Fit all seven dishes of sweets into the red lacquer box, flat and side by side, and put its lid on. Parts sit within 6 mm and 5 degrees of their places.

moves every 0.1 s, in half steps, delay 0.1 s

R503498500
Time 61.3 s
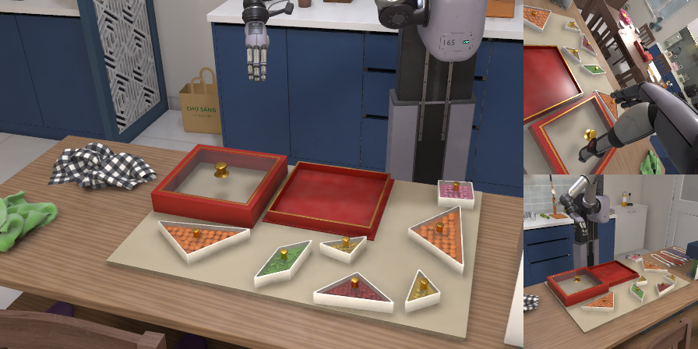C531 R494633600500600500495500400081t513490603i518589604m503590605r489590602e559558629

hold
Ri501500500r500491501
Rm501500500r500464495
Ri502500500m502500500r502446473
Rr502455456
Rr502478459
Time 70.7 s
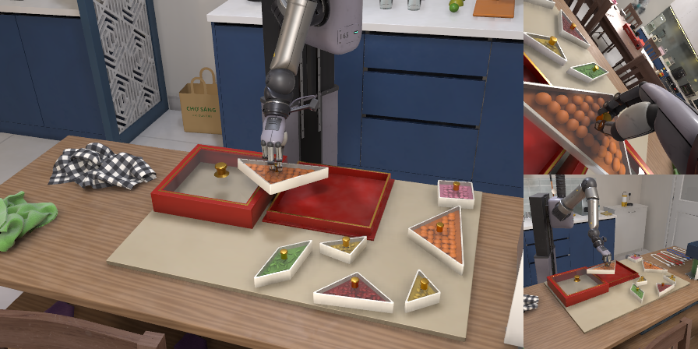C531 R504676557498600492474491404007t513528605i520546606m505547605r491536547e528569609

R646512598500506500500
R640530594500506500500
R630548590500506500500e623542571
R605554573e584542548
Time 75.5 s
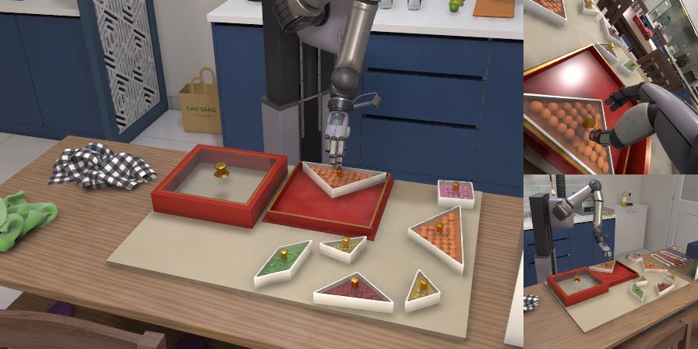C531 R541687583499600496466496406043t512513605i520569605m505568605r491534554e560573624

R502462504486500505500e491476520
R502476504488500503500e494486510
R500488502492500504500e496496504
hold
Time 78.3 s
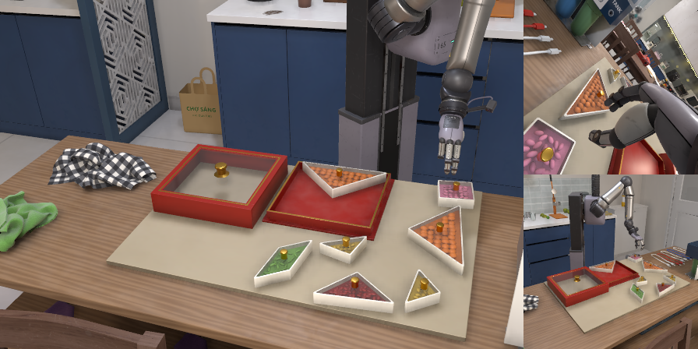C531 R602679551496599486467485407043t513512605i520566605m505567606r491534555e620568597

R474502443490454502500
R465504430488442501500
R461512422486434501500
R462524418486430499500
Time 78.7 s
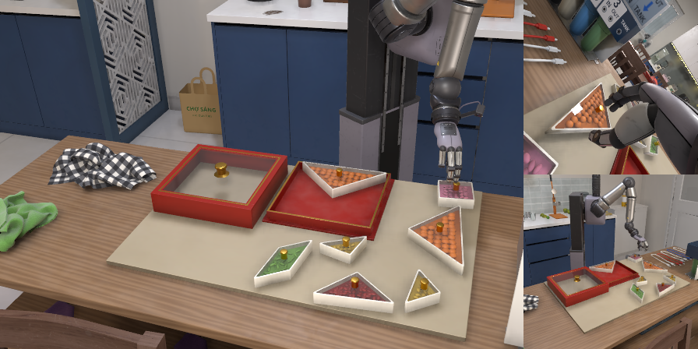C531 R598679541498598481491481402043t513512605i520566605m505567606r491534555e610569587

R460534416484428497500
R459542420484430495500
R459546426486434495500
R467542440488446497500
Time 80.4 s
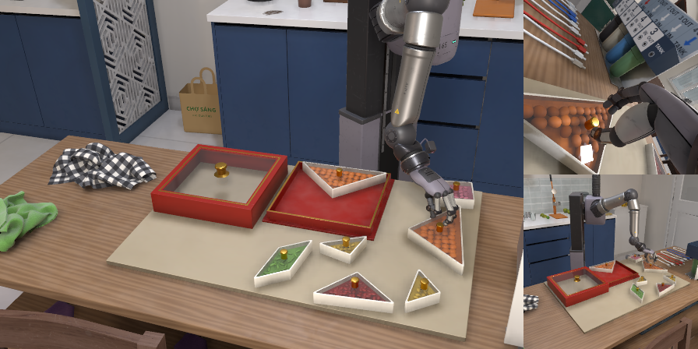C531 R589694520510598483548481414032t513517605i520561605m505561606r491534555e584585566

R502524500516500509500t500505500i500495500m500494500
R502516502t500505500i500495500m500494500
Rt500505500i500495500m500494500
Rt500505500i500495500m500494500
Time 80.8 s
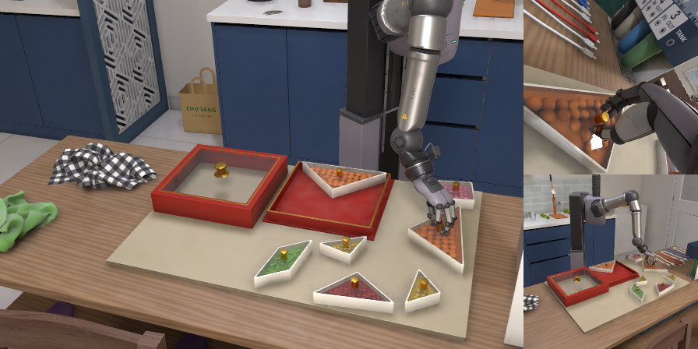C531 R589699520504600494549492413020t513522605i520555605m505553606r491534555e585588565

Rt500505500i500495500m500494500
Rt500505500i500495500m500494500
Rt500506500i500494500m500496499
Rt500504498i500498499
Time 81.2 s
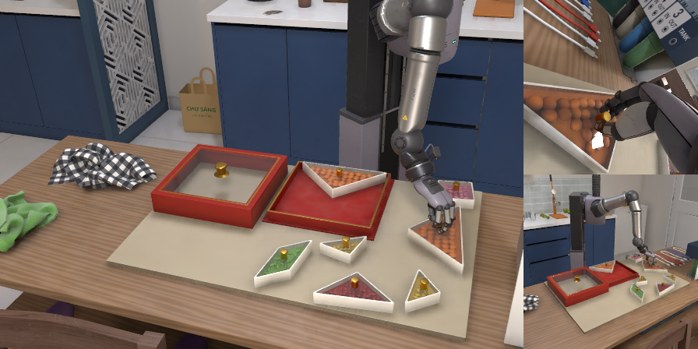C531 R589699520504600494549493413009t513527605i520550606m505547606r491534555e585588565

Rt500508497i499497498m500497497r500500499
Rt501512496i499496498m500495497r500500497
Rt501511496
Rt501510497
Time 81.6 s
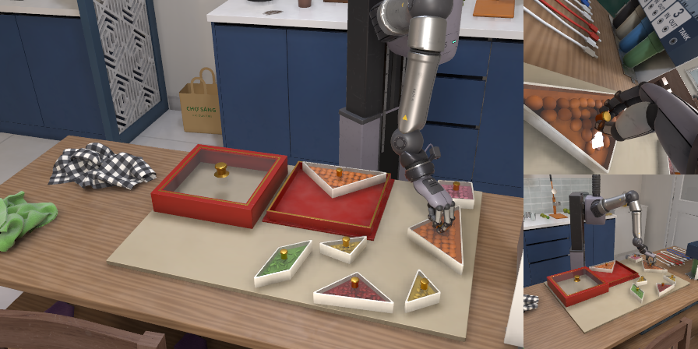C531 R589699520504600494549493413007t513528605i520549605m505546605r491534554e585588565

Rr500500498
Ri499495498r500500498
R500488502
R498472504r500500498
R485448517500502500500
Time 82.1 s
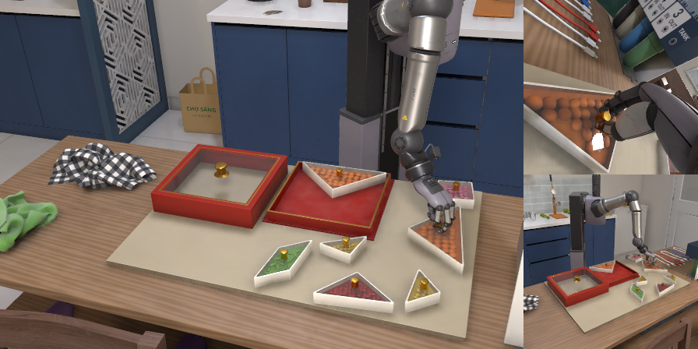C531 R589699520504600494549493413007t513528604i520549605m506546605r491534551e585588565

R464424540500504500500t501508498i499496499m499496499r500501498
R435416569500506500500m499496498r500501498
R406426596500508500500t501510497i499495498m499495498
R387448617500510500500m500495497r500501499
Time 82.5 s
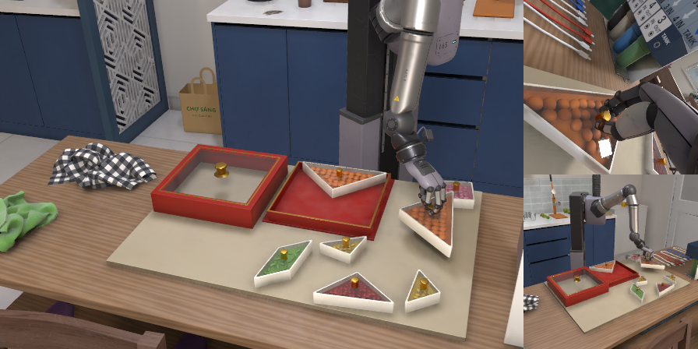C531 R582688526503600494547493412007t513528604i520549606m505546606r491535548e582579570

R376470627500510500500t501511496i499494497r500501499
R376490629500512500500
R380504625500512500500i498494498r500501499
R395514610
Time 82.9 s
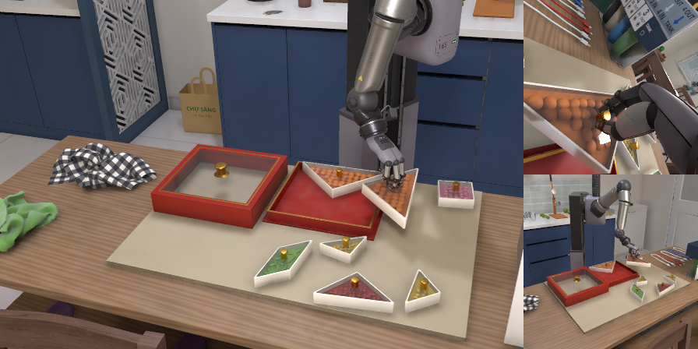C531 R563684545503600493542493409006t513529604i521549605m505546605r491536547e573572575

R418518587500506500500
R447516558502504500500
R473508533
hold
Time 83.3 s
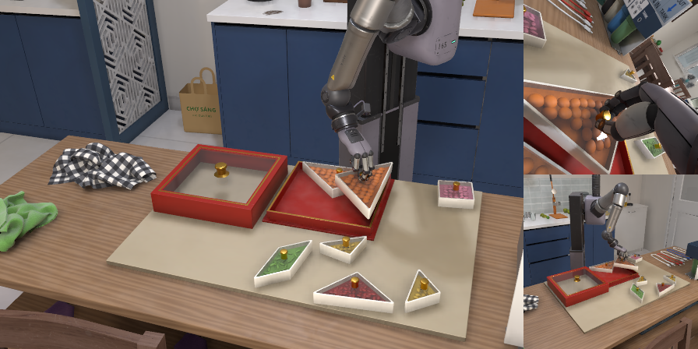C531 R550686558503600494538493408007t514529604i520550605m505546605r491536547e564576574

hold
hold
hold
R498504500498498498500
R496508502496494494500
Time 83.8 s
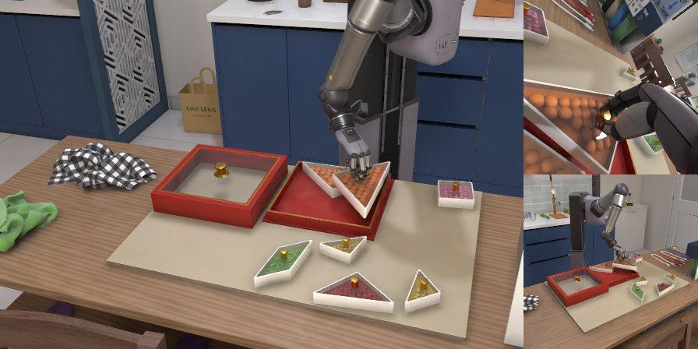C531 R549687559503600494538493408007t514529604i520550605m505546605r491536547e563577573

R496514502494492490500t499510497
R496516504494492490500
R498516504496494492500
R500514502
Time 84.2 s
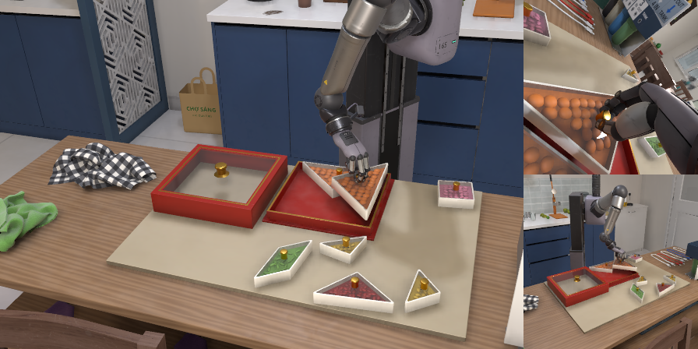C531 R549689559507599492541490409007t513529604i520550605m505546605r491536547e559580573

R502516502
R502520502
R504524504
R506526506
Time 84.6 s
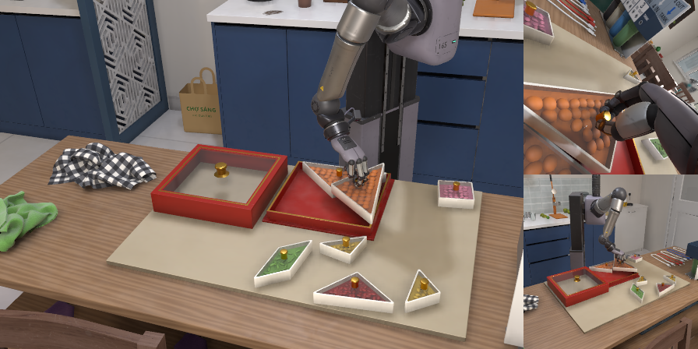C531 R549692559510599492542488410006t513529604i520549605m505546605r491536547e556583572

R506524506
R504520504
R504516504
R502512502
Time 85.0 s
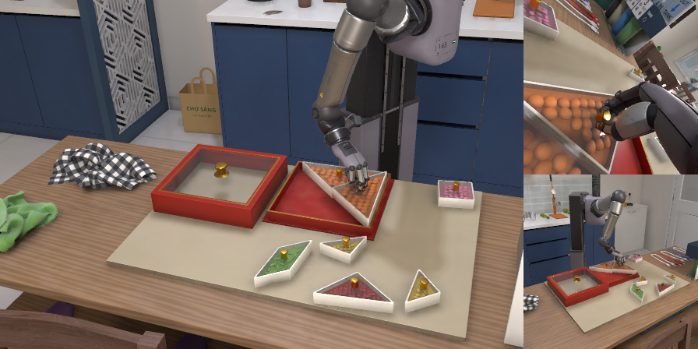C531 R549696560510599492542488410007t513529604i520549605m505546605r491536547e553586572

R502506502
hold
hold
Rt501508498i499495498m500497499
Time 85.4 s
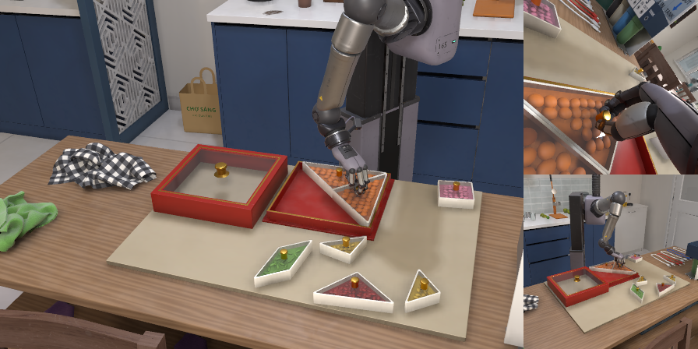C531 R549698560509599492542488410007t513529604i520550605m505546605r491536547e552587571

Rt500503500i500498500m500499500
R502496500t500499500i500501500m500501500
R502492500t500497500i500502500m500502500
R500480498t500496500i500503500m500503500
R498464492500504500500t500496500i500504500m500505500
R491448468498514500500t500489500i500512500m500516500r500499504
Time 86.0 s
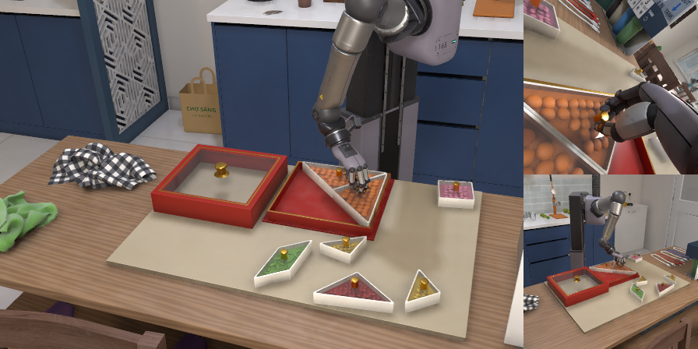C531 R549696560510599492542488410013t513525605i520553606m505549605r491536547e553587571

R483442435494528500500t500485500i500514500m500518500
R473454393490544500500t500489500m500514500r500499504
R464472360488558499500r500499505
R461486342486566499500
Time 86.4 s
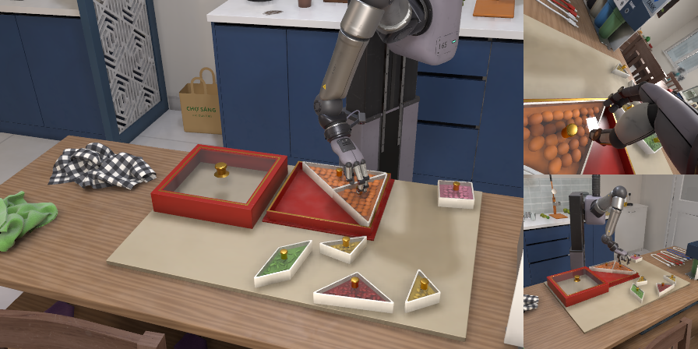C531 R546689549508599487528486405041t513512605i520566606m505566605r491535551e558580573

R461492334486570501500r500499504
R465496334484572503500
R469498336484574505500
R475500341486574505500
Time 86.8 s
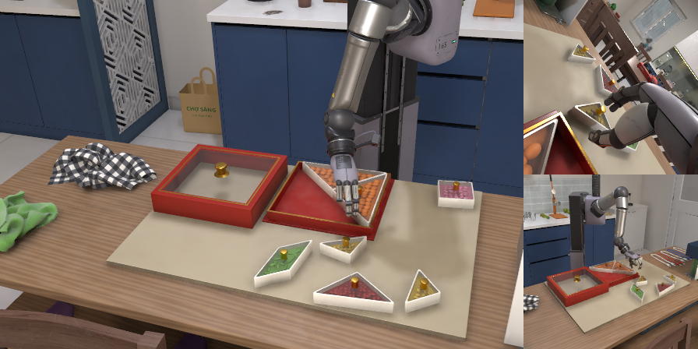C531 R539687523501598478492478403043t513512605i520567606m505567605r492534555e560581571

R479502347486574507500
R486504353488574507500
R492508362488572509500
R501510380488566509500
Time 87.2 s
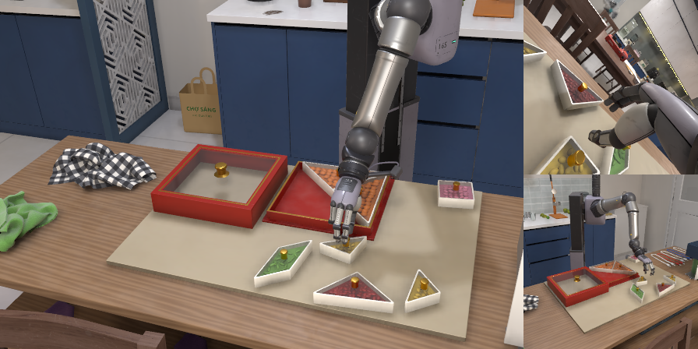C531 R534687498486596474455471415043t513512605i520567606m505567605r492534555e574590564

R511510396490558508500
R526512411490546504500
R537514430494534502500e555688530
R542518452496522502500
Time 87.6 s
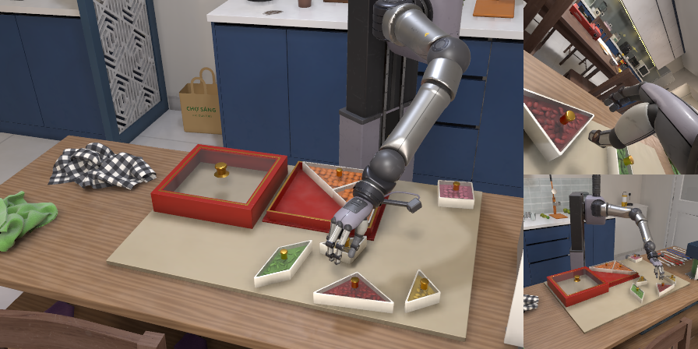C531 R532687482474593475432464436043t513512605i520567606m505567605r492534555e596617562

hold
R512508493
hold
hold
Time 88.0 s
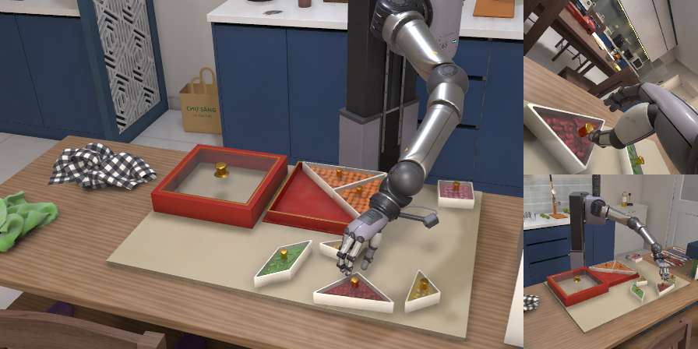C531 R537690477472593477428463441043t513512605i520567606m505567605r492534555e598634565

hold
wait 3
R500496504
hold
hold
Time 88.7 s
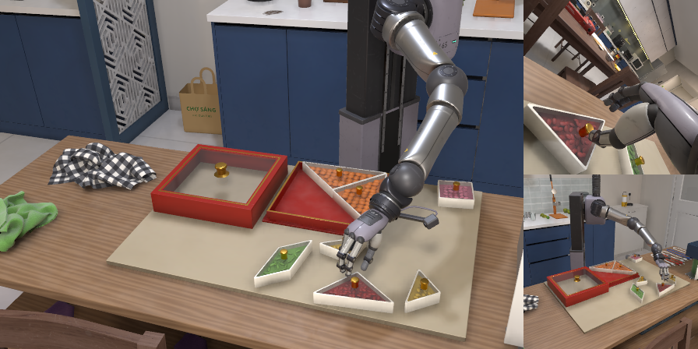C531 R536690477471593477428463441043t513512605i520567606m505567605r492534555e598634565

hold
hold
R500496502e496488494
R500496502500502500500e494478492
Re492472492
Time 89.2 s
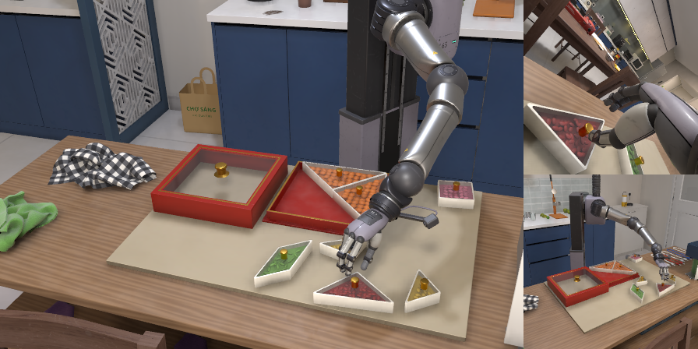C531 R536690477471593477428463441043t513512605i520567606m505567605r492534555e598634565

Re490470490
Re490472492
Re488470491
hold
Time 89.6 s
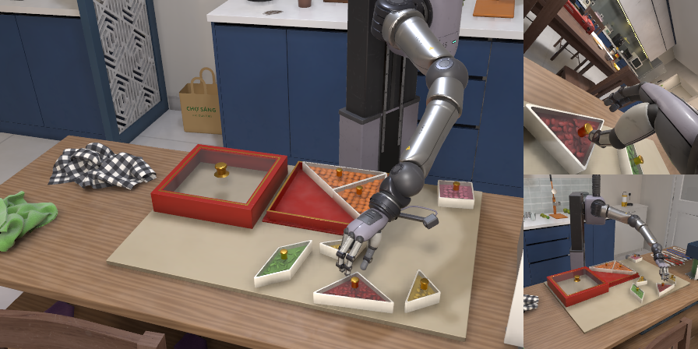C531 R536690477471593477427463442043t513512605i520567606m505567605r492534555e597629564

Re488476493
Re488480493
hold
hold
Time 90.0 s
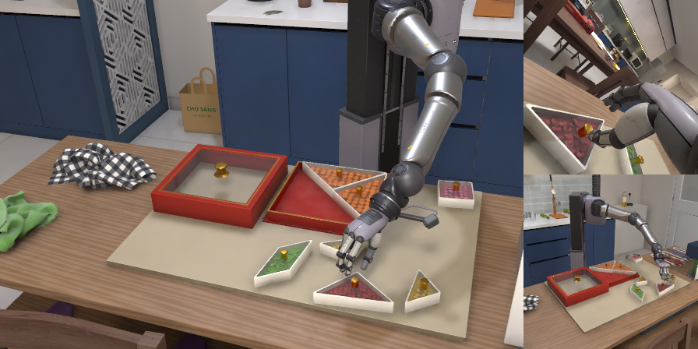C531 R536690477471593477427463442043t513512605i520567606m505567605r492534555e596626563

hold
hold
hold
R498508502508500492500t500503500i500497500m500497500
R498518502515500483500t500505500i500495500m500495500
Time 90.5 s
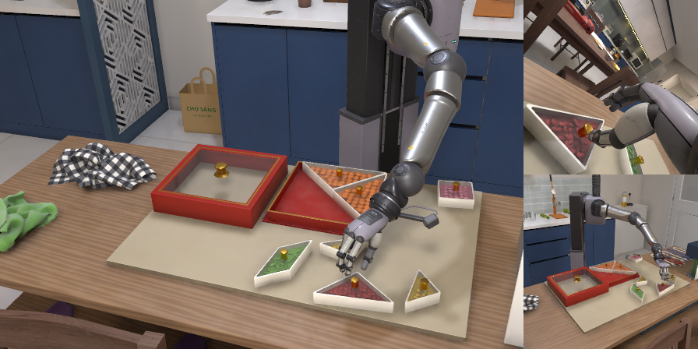C531 R536690477471593477427463442043t513512605i520567606m505567605r492534555e595625562

R496530502523500473500t500505500i500495500m500495500
R498534500525498469500t500505500i500494500m500495500
R498534500523498471500t500504500i500494500m500495500
R498528498517498475500t500504500i500493500m500495500
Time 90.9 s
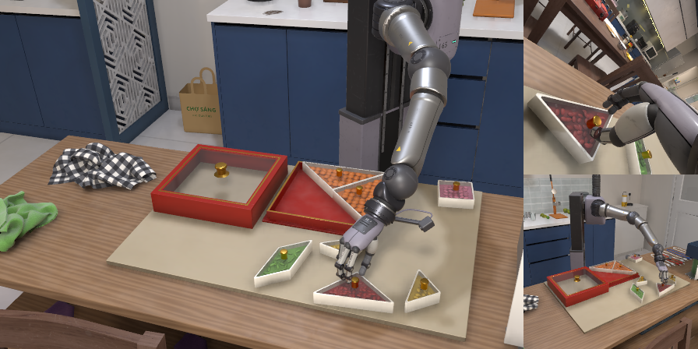C531 R536695478484598488424480438032t513517605i520561606m505561605r492534555e586622561

R498518500t500505500i500493500m500494500
R498510500504500490500t500505500i500493500m500494500
R500504502t500505500i500493500m500494500
Rt500505500i500493500m500494500
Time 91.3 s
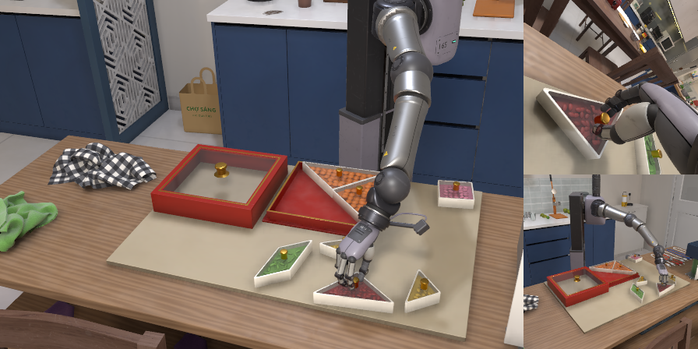C531 R536699477493600494423491437019t513522605i520553606m505554606r492534555e577624560

Rt499505500i500493500m500494500
Rt499505500i500493500m500494500
Rt500501499i500496499m500494499
Rt500503499i499496498m500499499
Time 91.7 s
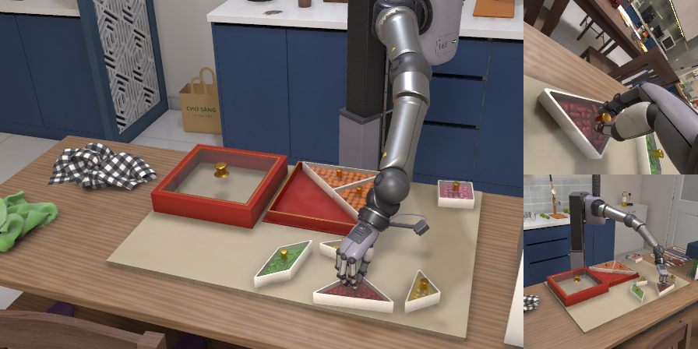C531 R536699477493600494423491437009t512526605i521547607m505548606r492534555e576624561

Rt501508498i499495498m500498498r500500499
Rt501513496i499494498m500497498r500500497
Rt501514496m500496498
Rt501512497i498494498m499495498
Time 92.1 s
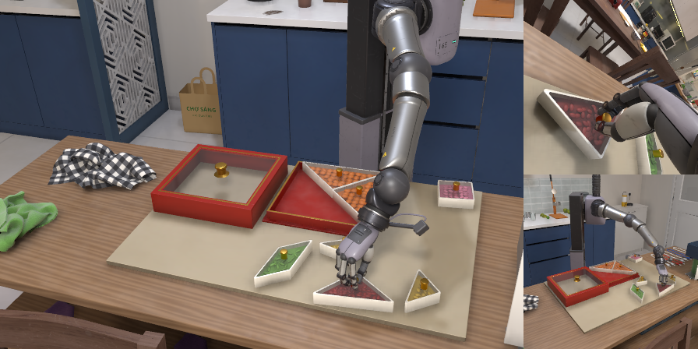C531 R536699477493600494423491437007t513527604i521545606m506547605r492534554e576624561

Ri497493498r500500498
Rr500500498
Rr500500498
R502496502
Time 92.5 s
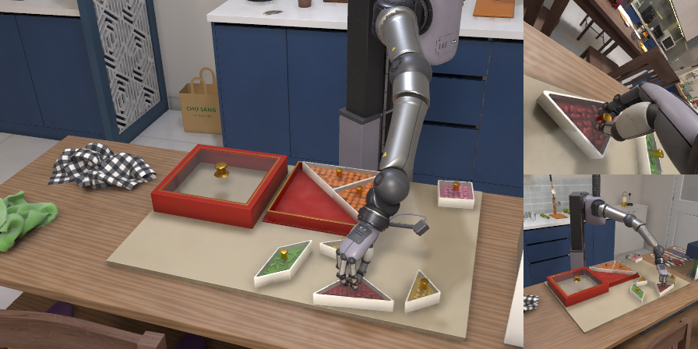C531 R536699477493600494423491437007t512527605i520545606m505547605r492534551e576624561

Rr500500498
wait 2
R502482504r500501498
R500464508500498500500
R495438518500488500500
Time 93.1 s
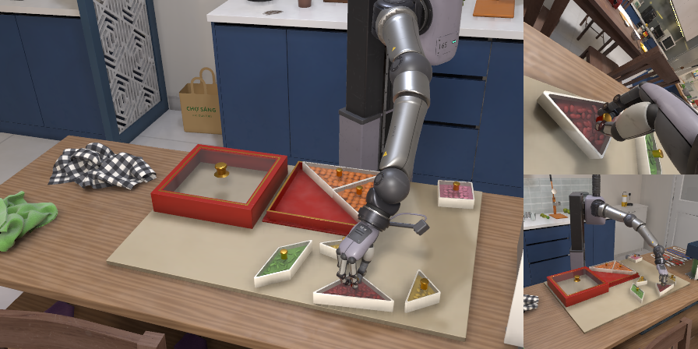C531 R536698477493600494423491437007t512527605i520545606m505547605r492534548e576624561

R491424534500476500500
R482424553500460500500r500501499
R475436571500446500500
R472460583502436500500
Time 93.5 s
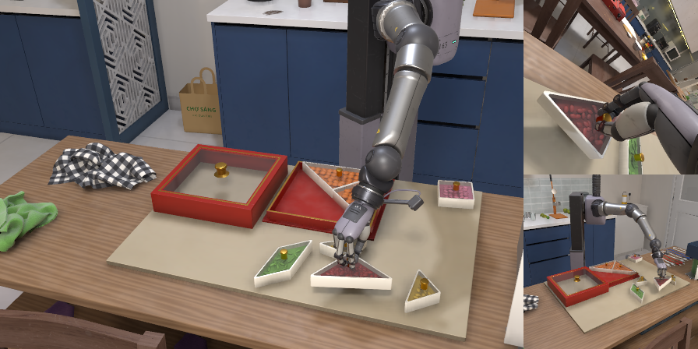C531 R534687482494600493432491427007t512527605i520545606m505547605r492535547e578608560

R474480589502432500500
R476494589500430500500
R478498585500430498500
R485500575500438498500e344478581
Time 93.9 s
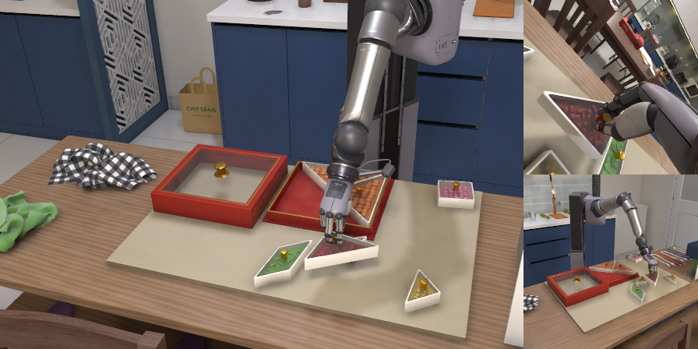C531 R528684495496600492462491408007t512527605i520545606m505547605r492536547e562590567

R489502564500448498500e366498578
R492502552500456498500e391510573
R492500546498460500500e407516568
R490500544498462500500e440510547
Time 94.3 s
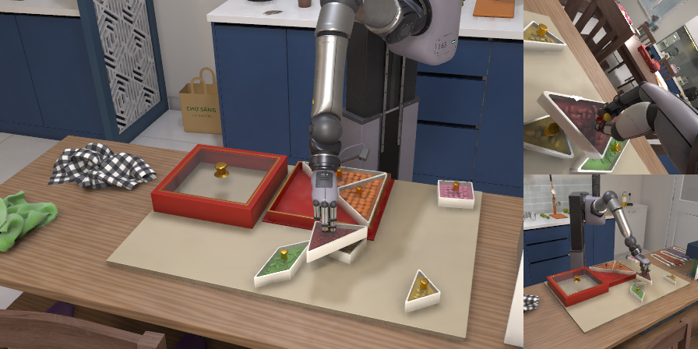C531 R526684505499600491489491401007t512527605i520545606m505547605r492536547e540586579

R488500544500462502500
R490500546502462500500
R488500552502458500500e521486489
R483502565502450500500e529490479
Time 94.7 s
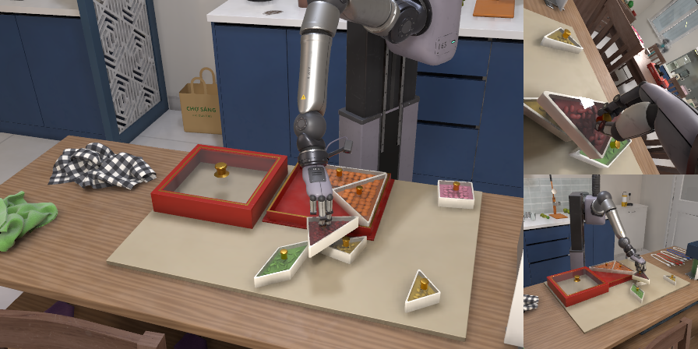C531 R524684511501600490509490401007t512527605i520545606m505547605r492536547e533587585

R477502575502440500500e529498473
R472502583502434500500e525510471
R470502587500430500500e515522475
R470504587500430500500e499530484
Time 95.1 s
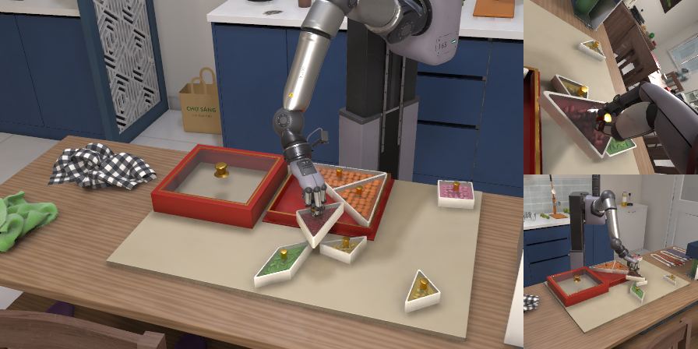C531 R520685522503600492540491409007t512527605i520545606m505547605r492536547e538586581

R470504587500430500500e486534493
R472506587500430500500e476536501
R472508587500430500500
R472508585500428500500
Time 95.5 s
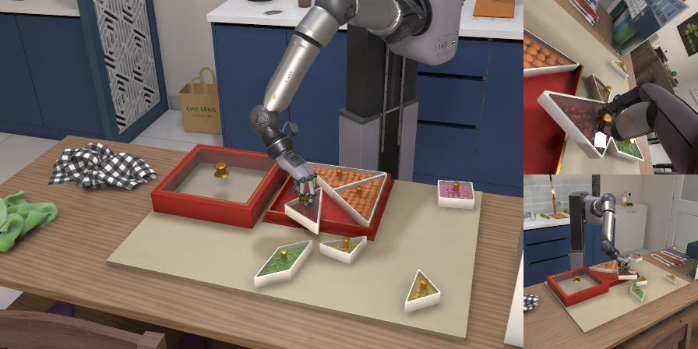C531 R515686536506600493571491430007t512527605i520545606m505547605r492536547e537590580

R472508583502430500500
R472506581502434498500
R475504573502440500500
R481502557500454500500
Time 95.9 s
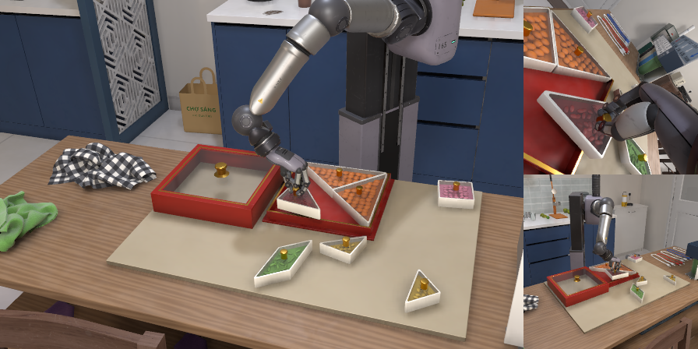C531 R510688549508600497592491461006t512527605i520545606m505547605r492536547e533596580

R488502540500468500500
R495500522
hold
hold
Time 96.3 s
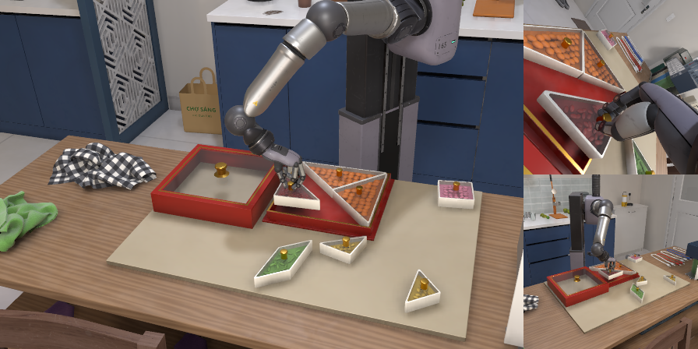C531 R508688555508600498597491478006t512527605i520545606m505547605r492536547e532598581

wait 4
R504500498
hold
hold
hold
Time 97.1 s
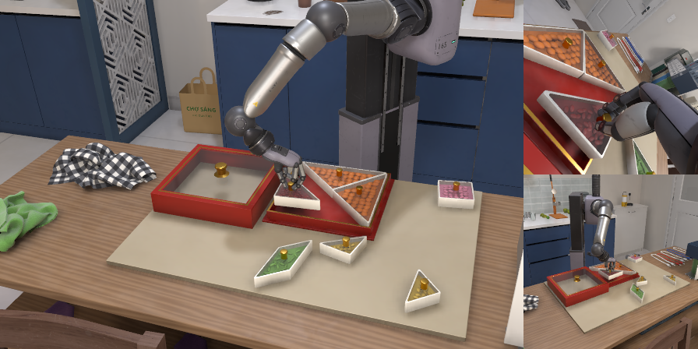C531 R508689555508600498597491478006t512527605i520545606m505547605r492536547e532599581

R504500502500504502500
R504504504498508504500
R504508504498508506500t503512496i498493497m501496498
R504512504
R500516502
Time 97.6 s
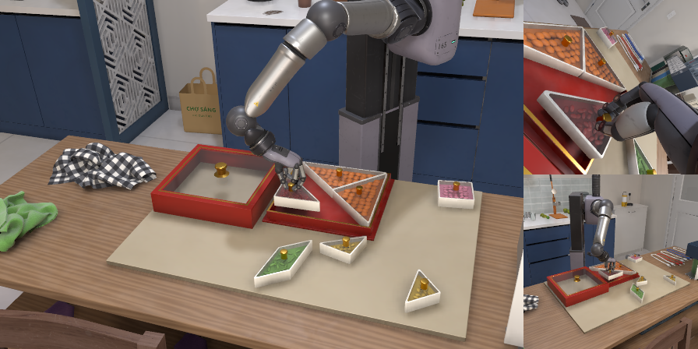C531 R509689555507600497597493475006t512527605i520545606m505547605r492536547e532598581

R498520500
R490524496
R486526493
R486526493
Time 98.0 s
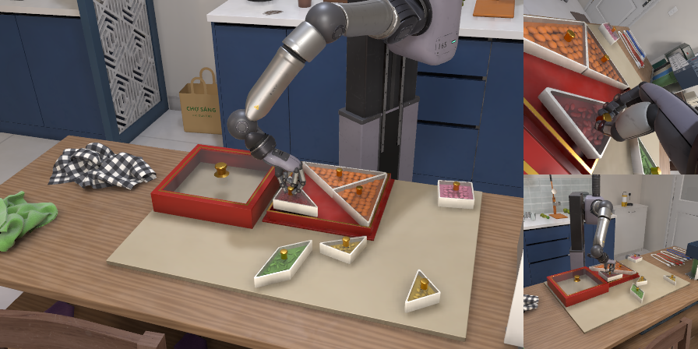C531 R508693555506600497596493474007t513527605i520545606m506547605r492536547e531600581

R490522496
R496516498
R500510500
R502506500
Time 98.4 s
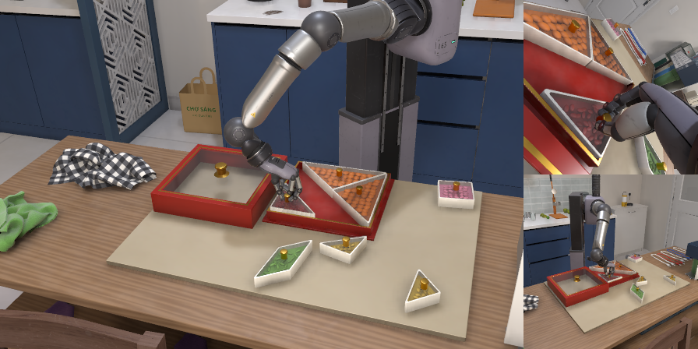C531 R506697554506600497596493474007t513527605i520545606m506548605r492536547e529605582

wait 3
Rt501506499i500497499m499498499
R502498500t500501500i500501500m500500501
R502496500t500498500i500502500m500502500
R502492500t500497500i500503500m501503500
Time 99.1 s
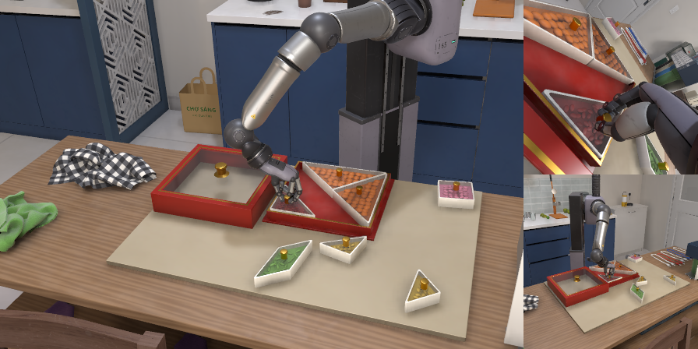C531 R506697554506600497596494474008t512527605i520545606m505548605r492536547e529606582

R502480500500502500500t500496500i500503500m500504500
R502464496500504498500t500493500i500511500m500508500r500499502e506478500
R501450486498514496500t500486499i500517499m500515499r500499504e506474498
R499444474498526492500t500489500i499518499m500514500r500500505e504474502
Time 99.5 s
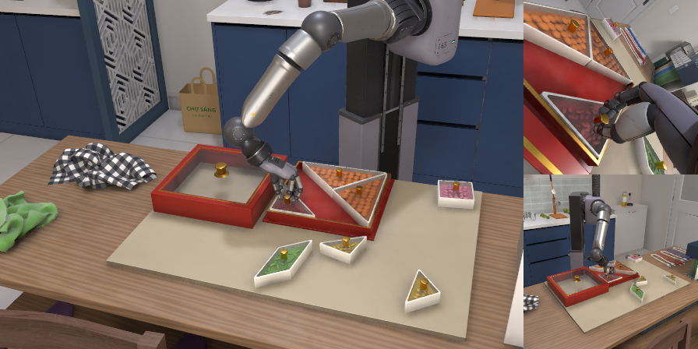C531 R506695554506600497596494474017t512522605i520550606m506553606r492536547e529604582

R496454458495542486500i500512499r500499505
R494470444493554484500i500505500r500499505
R495484436491562482500e500508500
R495494432489568483500e498508498
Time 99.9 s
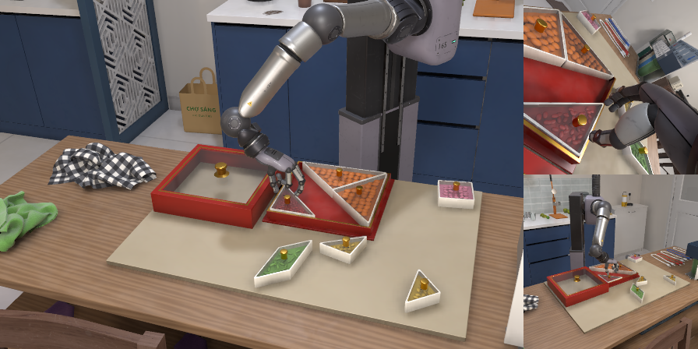C531 R505688548511599493589487457043t512511605i520567605m506566606r492534553e530601582

R495498430489570485500r500500501
R497498430489570487500
R497498430488570489500
R497498430488570491500e512488491
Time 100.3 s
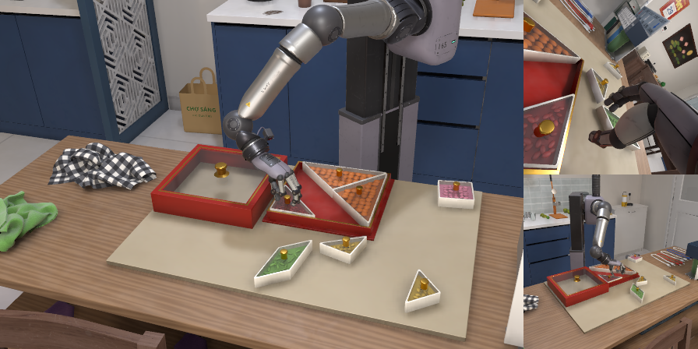C531 R504688536515597483566477429043t512511605i520567606m506566606r492534555e530601582

R497500428486570493500
R497502428488570495500
R497504428490570498500e515488489
R499506430492570498500e517488489
